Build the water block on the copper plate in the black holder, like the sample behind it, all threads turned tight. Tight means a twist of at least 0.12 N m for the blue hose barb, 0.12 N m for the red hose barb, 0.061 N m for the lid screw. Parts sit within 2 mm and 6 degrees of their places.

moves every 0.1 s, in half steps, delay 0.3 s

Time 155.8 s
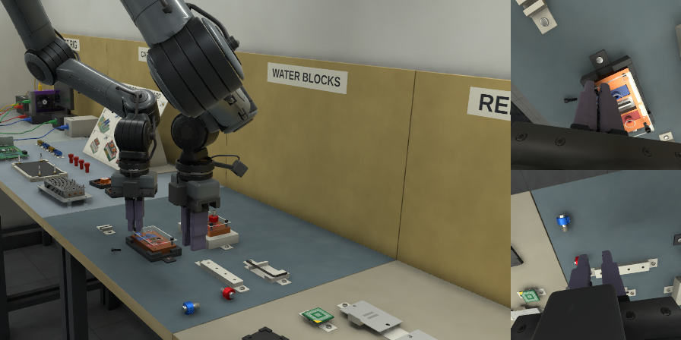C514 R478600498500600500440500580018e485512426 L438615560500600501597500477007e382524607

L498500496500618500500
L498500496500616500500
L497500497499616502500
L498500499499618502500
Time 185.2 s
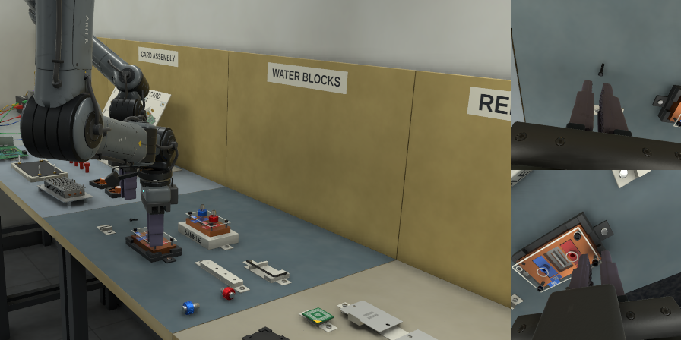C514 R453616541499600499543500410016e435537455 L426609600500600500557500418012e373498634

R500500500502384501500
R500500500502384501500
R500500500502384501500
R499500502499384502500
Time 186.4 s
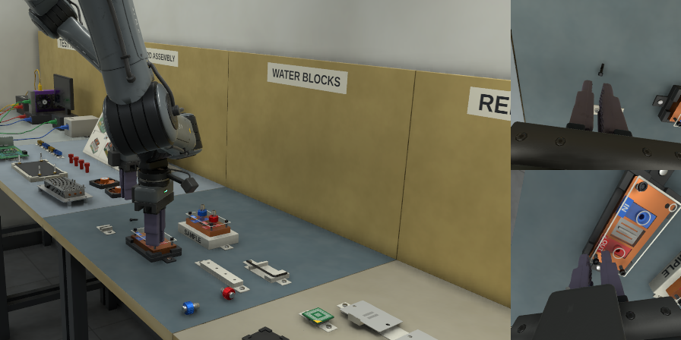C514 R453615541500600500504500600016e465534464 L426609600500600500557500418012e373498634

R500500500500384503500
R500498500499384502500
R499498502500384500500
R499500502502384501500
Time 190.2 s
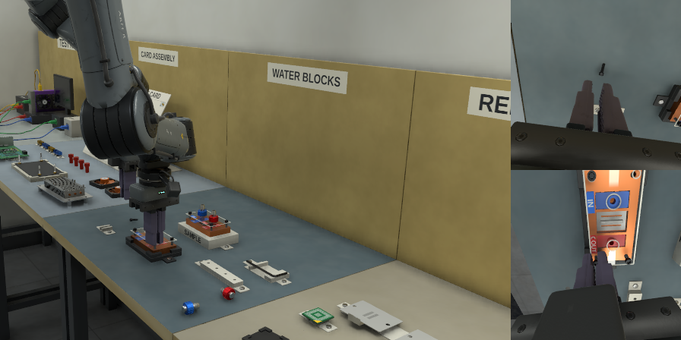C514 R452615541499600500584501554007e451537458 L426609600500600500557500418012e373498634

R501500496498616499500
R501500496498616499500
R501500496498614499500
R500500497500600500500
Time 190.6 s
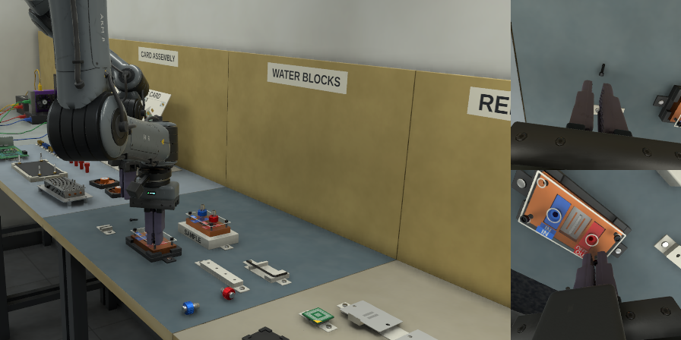C514 R453615541500600500595500468007e442537455 L426609601500600500557500418012e373498634

R500500497500580500500
R500500497498558499500
R500500497498540499510
R500500497500520500500
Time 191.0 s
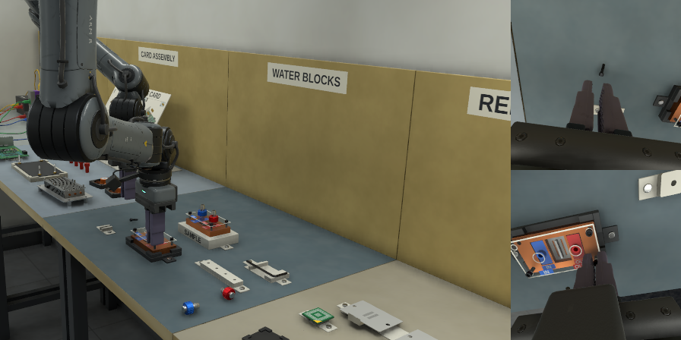C514 R453615541500600500547500412007e436537455 L426609600500600500557500418012e373498634

R498500499500506500500
hold
R500498506500490500500
R500498503500450500500
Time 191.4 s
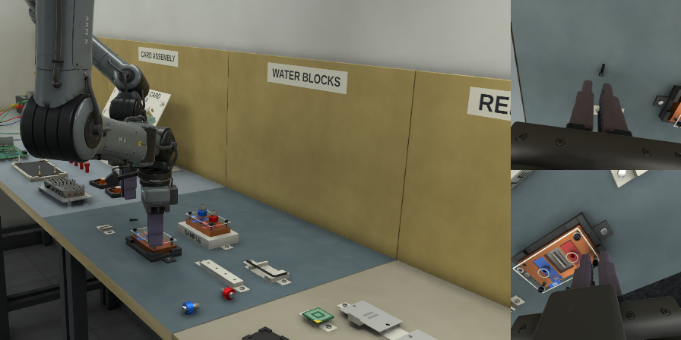C514 R453616540500600500528500404017e434537455 L426610600500600499557499418012e373498634

R499500502500406500500
R502500501500386500500
R502500501502382501500
R499500502500384503500
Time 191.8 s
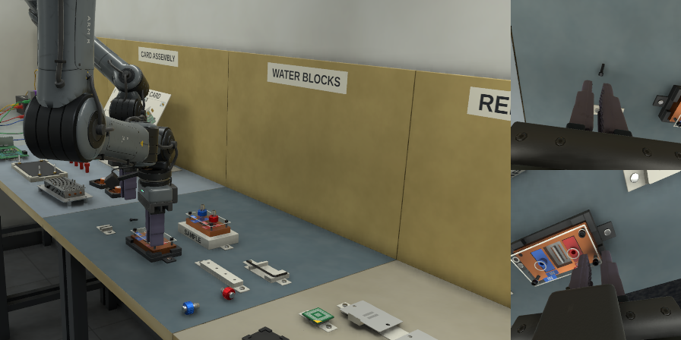C514 R453615541500600499561500421017e437537455 L426609600500600500557500418012e373498634

R500500500499384502500
R500500500502384501500
R500500500502384501500
R500500500500384500500
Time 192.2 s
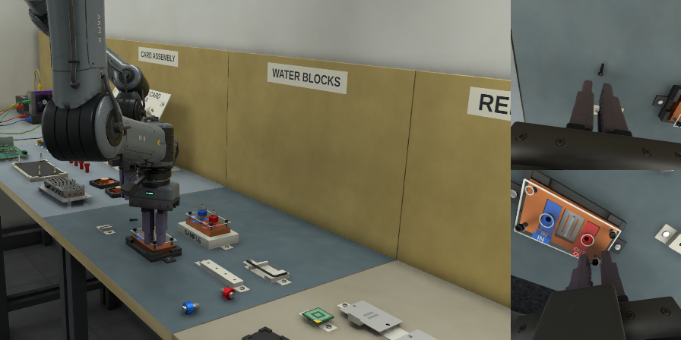C514 R453615541500600499600500498017e444537456 L426609600500600500557500418012e373498634

R500498503500384500500
R500500500499386502500e561488530
R500500500499386502500
R500500500500384503500
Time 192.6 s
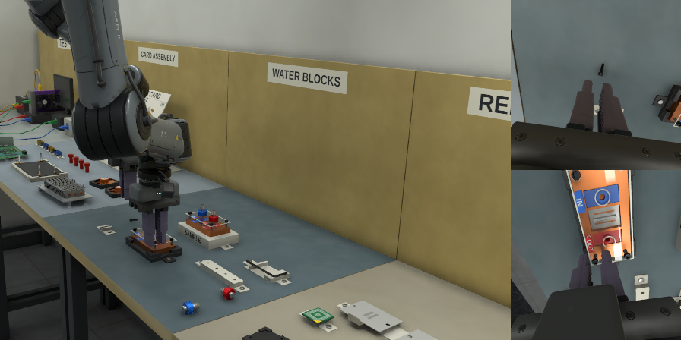C514 R453615541500600500564500576017e455536459 L426609600500600500557500418012e373498634

R500500500500384503500
R500500500500384500500
R500500500500384500500
R498500499499384502500e550474531
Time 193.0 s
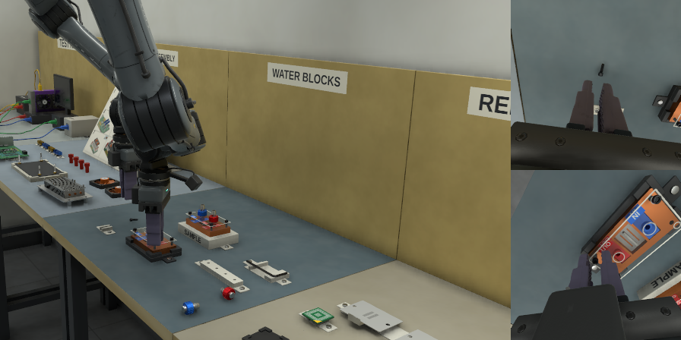C514 R453615541500600500482500598017e470532466 L426610600500600500557500418012e373498634

R500500500500386503500
R499500502500386503500
R502498501502384501500
R499498502502384501500
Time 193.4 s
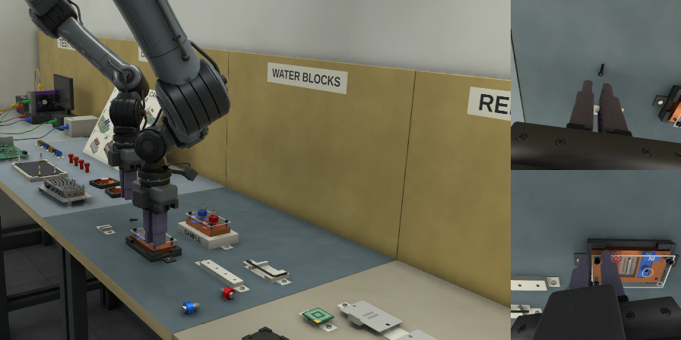C514 R453615541500600500413500549017e482526473 L426610600500600500557500418012e373498634

R500500500500384500500
R500500500500384500500
R499498502500384500483e525468535
R500498500502384501500
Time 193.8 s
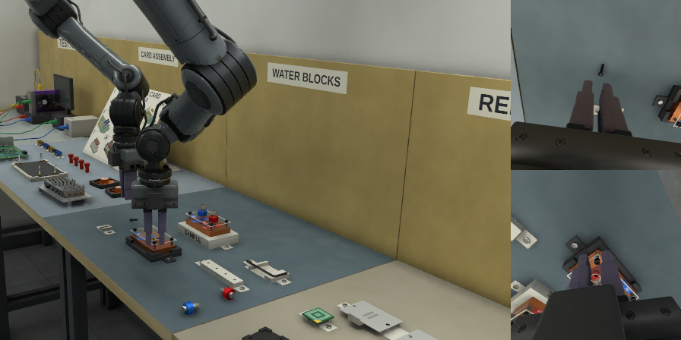C514 R453615541500600500407500463017e491518481 L426609600500600500557500418012e373498634

R500500500500390503500
R500500500500432500500
R499500502500476500500
hold
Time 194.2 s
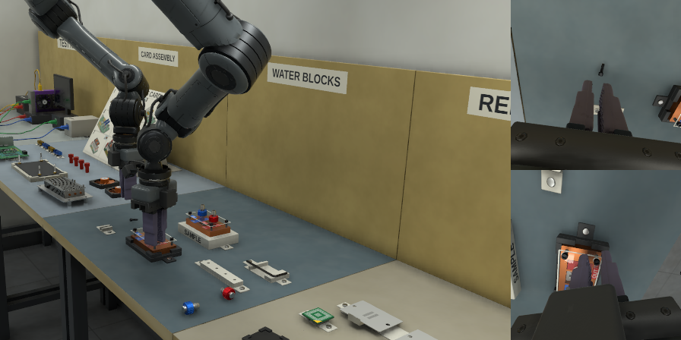C514 R453615541499600500468500405008e496510489 L426610600500600500557500418012e373498634

hold
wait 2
R499500502500550500500
R499500502500600500500
R500500500500616500500e475540456
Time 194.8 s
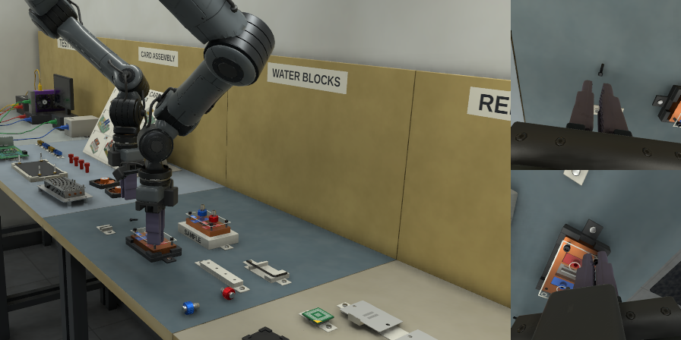C514 R453615541500600500478500402007e496509491 L426609600500600500557499418012e373498634

R500500500500616500500
R500500500500618500500
R502500501498618499500
R502500501498616499500
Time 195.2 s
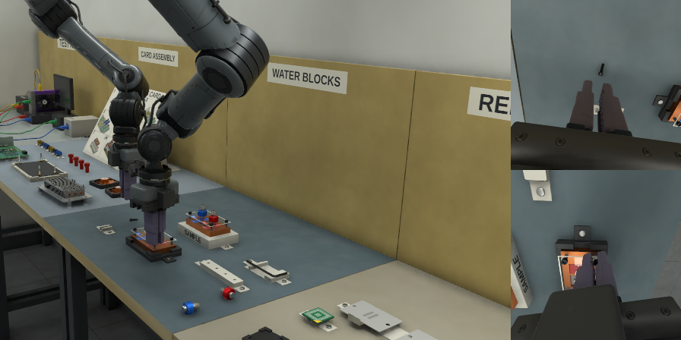C514 R453615541499600500420499440007e491517482 L426610600500600499557499418012e373499634

R502500501500616500500e458532463
R503500503501618498500
R503500503500618497500
R504500501498616499500
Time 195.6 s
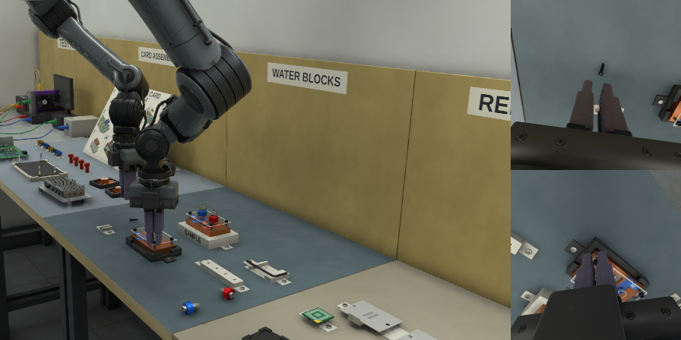C514 R452615541499600499403500524007e484524475 L426609600500600500557500418012e373498634

R504500501500616500500
R504500501498616499500e436528467
R506500500498618499500
R506500500498618499500
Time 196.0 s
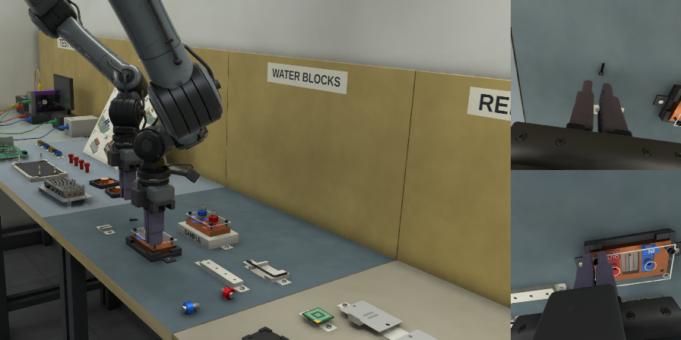C514 R452615541499600500457500590007e473530467 L426610600500600500557500418012e373498634

R506500500498616499500
R504500498498616499500
R504500498498616499500
R503500497498616499500
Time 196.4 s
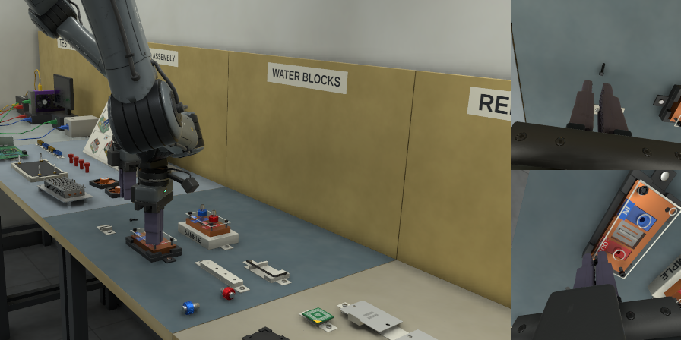C514 R452615541499600500544500590007e458535461 L426609600500600500557500418012e373498634

R503500497498618499500
R503500497497616500500
R503500497497616500500
R501500496498616499500
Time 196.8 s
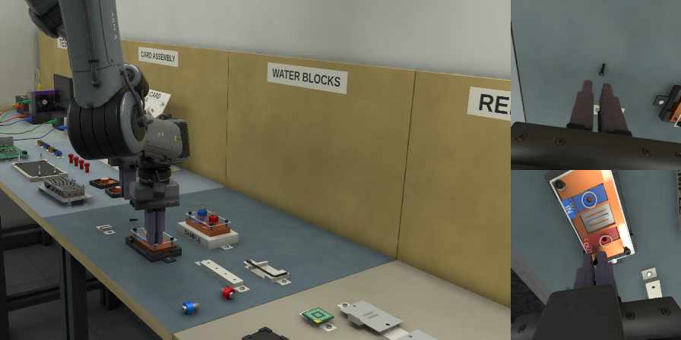C514 R453615541500600501597500523007e446537456 L426609601500600500557500418012e373498634

R501500496498614499500
R500500497498600499500
R500500497498582499500
R500500497500560500500
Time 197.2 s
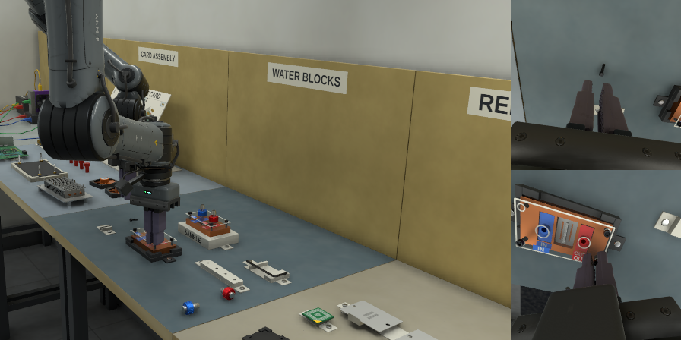C514 R453615541500600500579500439007e438537455 L426609601500600500557500418012e373498634

R500500497500540500510
R500500497500520500509
hold
hold
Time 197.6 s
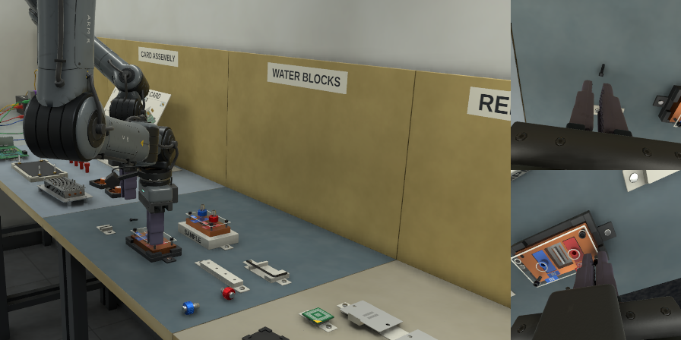C514 R453615541499600500534500406007e435537455 L426609601500600500557500418012e373498634

hold
R499500504
R498500506500490500500
R499498504500450500500
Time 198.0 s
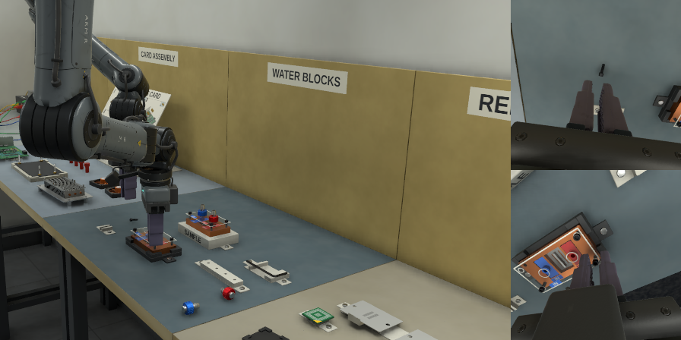C514 R453615540499600500528500404016e434537455 L426610600500600499557499418012e373498634

R502498501500406500500
R502500501500386500500
R500500500502384501500
R499500502502384501500
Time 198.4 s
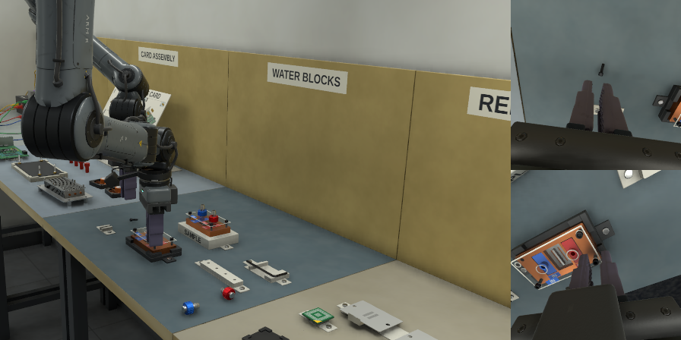C514 R453615541500600499552500415016e437537455 L426609600500600500557500418012e373498634

R500500500502384501500
R500500500500384500500
R500500500499384502500
R500500500499384502500e551496524
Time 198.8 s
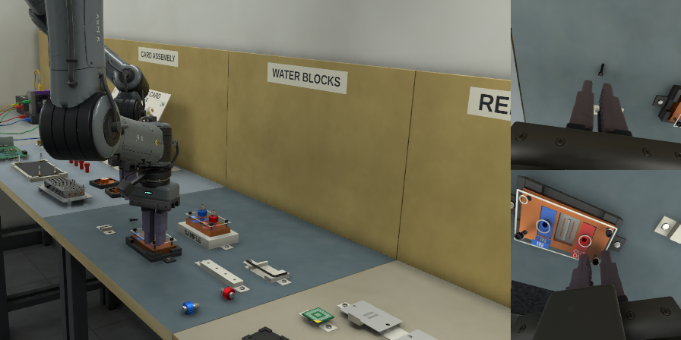C514 R453615541500600500599500487016e444537455 L426609600500600500557500418012e373498634

R499500502502384501500
R502500501502386501500
R500500500499386502500
R500500500499384502500
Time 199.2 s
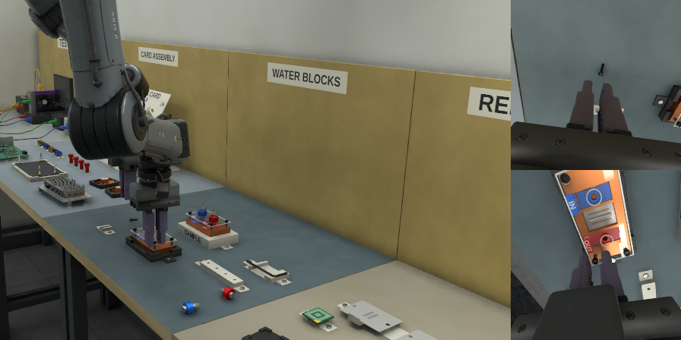C514 R453615541500600500573500569016e456536460 L426610600500600500557500418012e373498634

R500500500499384502500
R501500498500386500500
R500500500502384501500e557474529
R500500500500384503500
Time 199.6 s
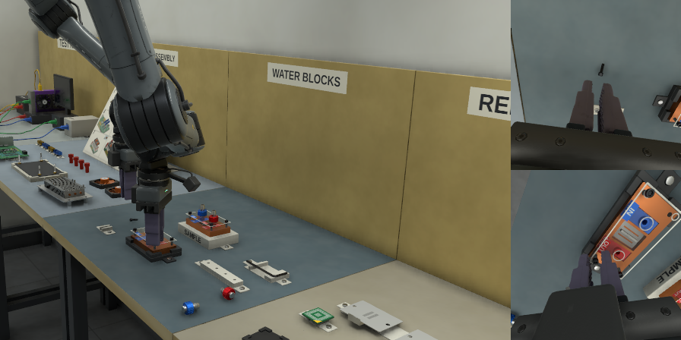C514 R453615541500600500493500600016e470531467 L426609600500600500557500418012e373498634

R499498502499384502500
R499498502500384500500
R499500502502384501500
R500500500500384503500
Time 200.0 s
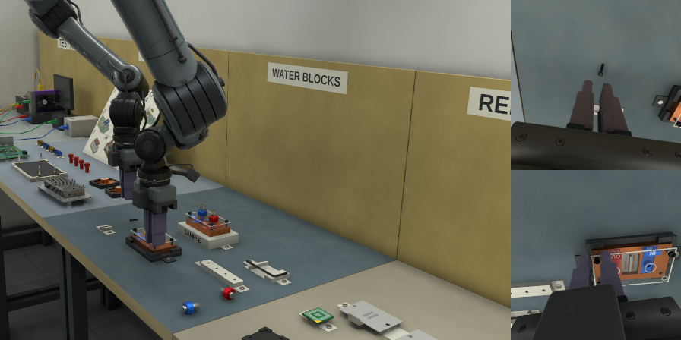C514 R453615541500600500418500558016e482525474 L426610600500600500557500418012e373498634

R500500500499384502500e530470532
R499500502502384501500
R497500500502384501484
R503498500500384500500
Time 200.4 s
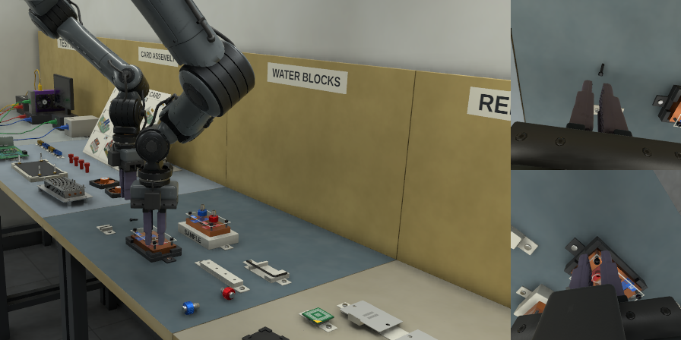C514 R453615541500600499404500473016e490518482 L426609600500600500557500418012e373498634

R502498501500392500500
R499500502500432500500
R498500499500476500500
R500500500
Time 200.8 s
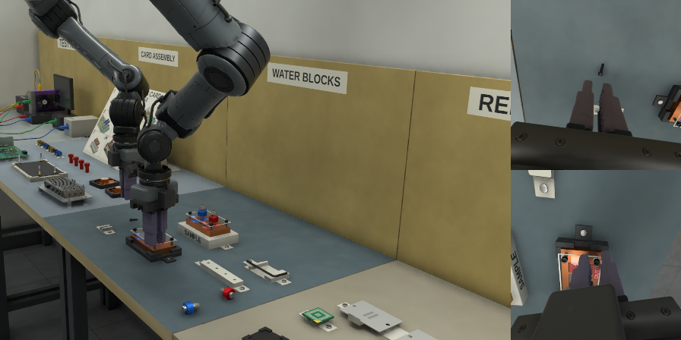C514 R453615541500600500459500409016e496510490 L426609600500600500557500418012e373498634

hold
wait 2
R500500500500550500500
R500500500500598500500
R500500500500614500500
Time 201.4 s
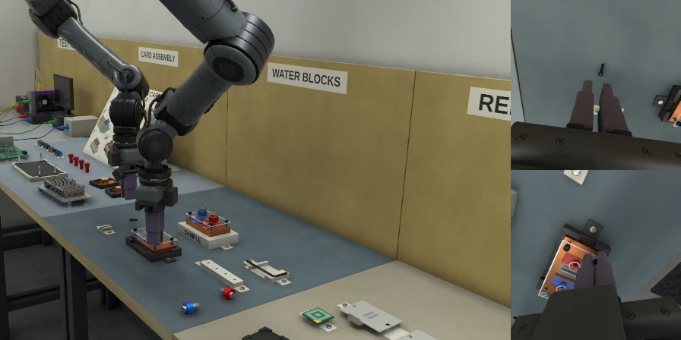C514 R453615541500600500478500403006e496509491 L426609600500600500557500418012e373498634

R500500500500614500500e472538456
R500500500500616500500
R502500501500616500500
R502500501500614500500
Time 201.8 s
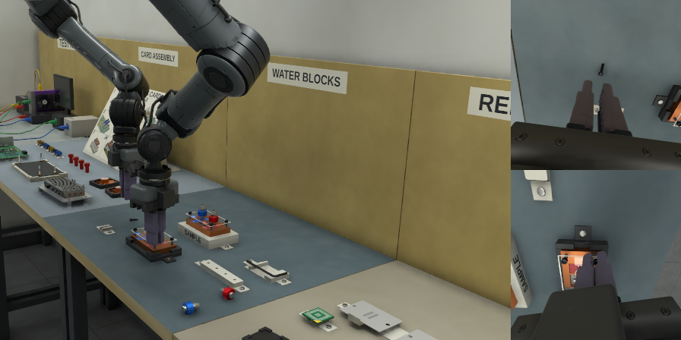C514 R453615541500600500421500439006e492517483 L426609600500600499557500418012e373498634

R502500501500614500500
R502500501500616500500
R502500501498616499500e450532466
R503500500498616499500
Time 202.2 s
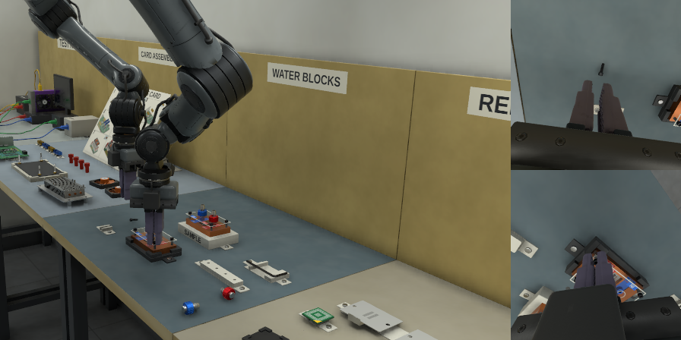C514 R453615541499600500402500521006e484524475 L426609600500600499557500418012e373498634

R503500500498614499500
R503500500500614500500
R503500500498616499500
R503500500498616499500e429526472
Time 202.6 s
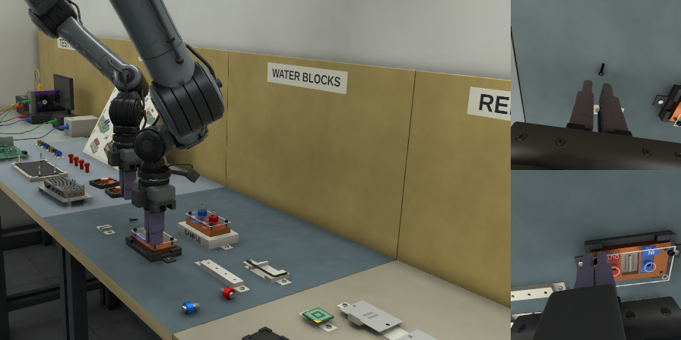C514 R452615541499600500454500589006e473530468 L426609600500600500557500418012e373498634

R503500500498616499500
R500500500498616499500
R500500500498614499500
R499500502500614500500
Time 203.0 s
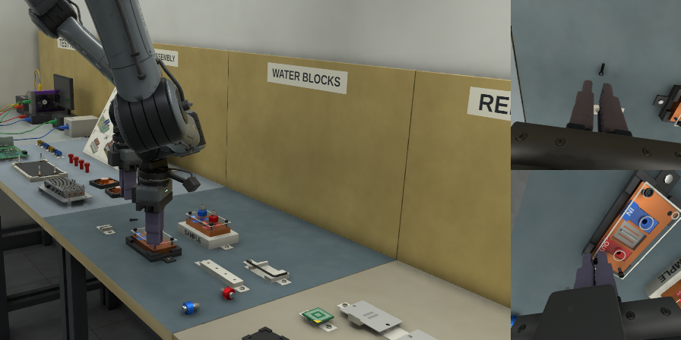C514 R453615541499600500539501592007e459535461 L426610600500600499557500418012e373499634

R500500503500614500500
R500500503500616500500
R502500501498616499500
R502500501498616499500
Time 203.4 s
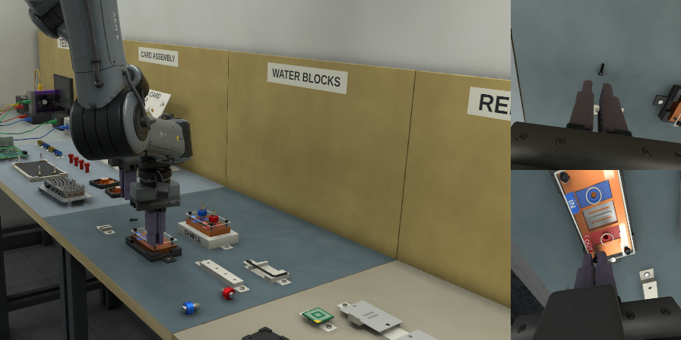C514 R453615540499600500596501529007e447537457 L426610600500600499557500418012e373498634

R502500501500614500500
R503500500501614498500
R503500500501608498500
R501500498500568500500
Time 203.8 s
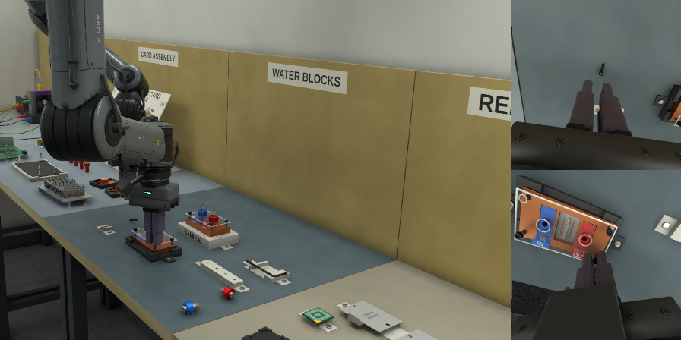C514 R453615541500600499584500445007e439537455 L426609600500600500557500418012e373498634

hold
hold
hold
R501500498500500500510 L511522502500502500506
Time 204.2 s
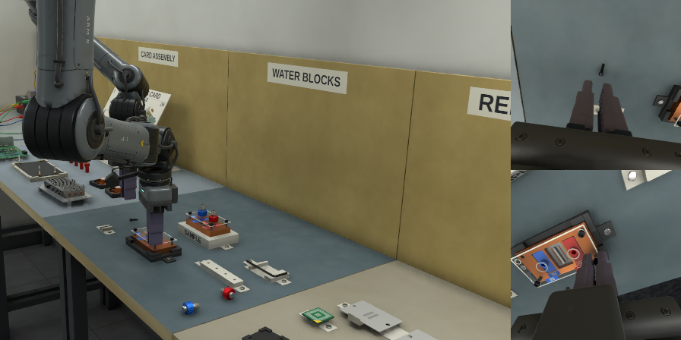C514 R453615541499600500536500407007e435537455 L426609600500600500557500418012e373498634

L523546504500504500500
R501492498 L529554504500506500500
R501484498498492499500 L527552505
R500476497500460500500 L517544502500502500500
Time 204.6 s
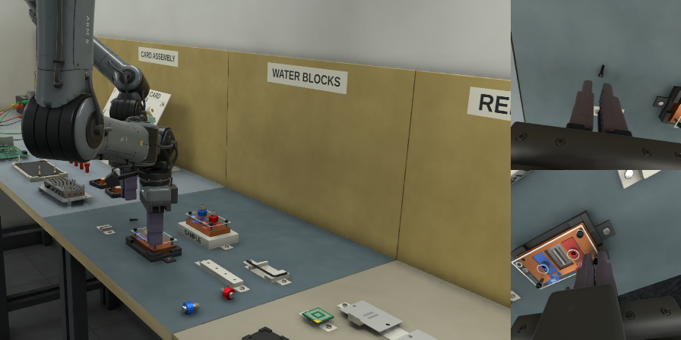C514 R453615541499600500535500406007e435537455 L428613601500600500556500417012e376501632

R498476496500426500500 L504532501500502500482
R498474493500404500500
R500472494502392501500 L500504500
R499472492502388501500
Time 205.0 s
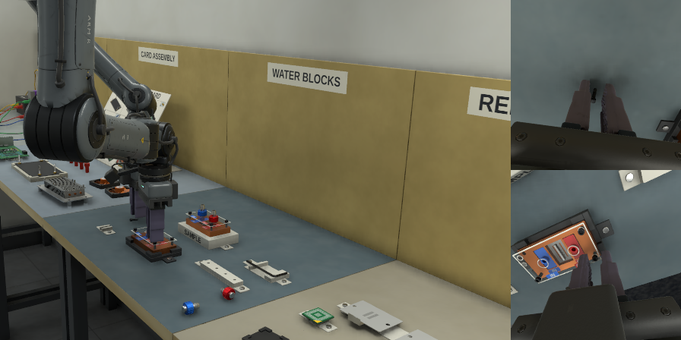C514 R453611540500600500553500415017e437537453 L432623601500600499554500416018e381505628

R498472490500390500500 L500500500
R498472493499394502500
R500474494499402502500
R498482496500428500500
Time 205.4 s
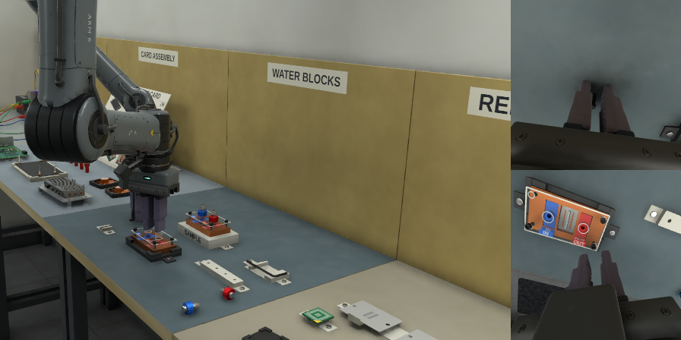C514 R453605539500600500598500480017e437537452 L432625602500600499554500416003e381506628

R498488496500454500500
R500494497500476500500
hold
hold
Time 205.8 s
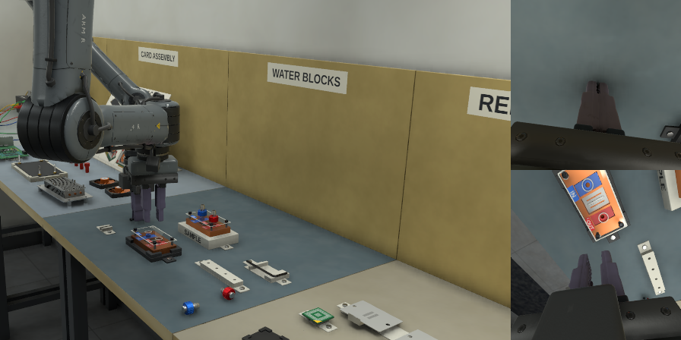C514 R452601537500600500590500543017e434537453 L432624602500600499554500416002e381506628

hold
R495496503507482501500 L500478500500494497500
R488490505516460503500 L501456498495486493500
R482486505524444503500 L500440494489468488500
